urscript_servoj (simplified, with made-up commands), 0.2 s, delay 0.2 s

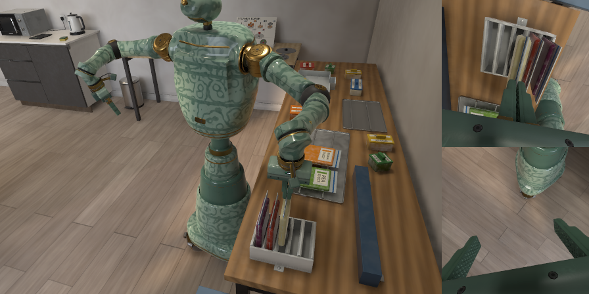R joints 51 83 -53 115 144 -124 100, 295 -397 1094, -31 14 -94, 42 91 0, 110. L joints 69 65 -56 67 124 -128 -120, 451 547 1101, -9 -3 -100, 27 -96 1, 2. Torso joints 448. Base. Camera 1075 771 1702, -68 -48 -55, -55 83 -6
right: servoj([0.8952, 1.4458, -0.9187, 2.0043, 2.5139, -2.1654, 1.7449])
right: rq_move(0)
left: servoj([1.2013, 1.1406, -0.9783, 1.1701, 2.1585, -2.2314, -2.1021])
left: rq_move(251)
set_torso([0.448])
set_base([0.000, 0.000, 0.0000])

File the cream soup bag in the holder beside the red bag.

right: servoj([0.8941, 1.4477, -0.9186, 2.0048, 2.5128, -2.1630, 1.7422])
left: servoj([1.1680, 1.1331, -0.9704, 1.1639, 2.1232, -2.1867, -2.1327])
left: rq_move(255)
set_base([0.000, 0.000, -0.0002])
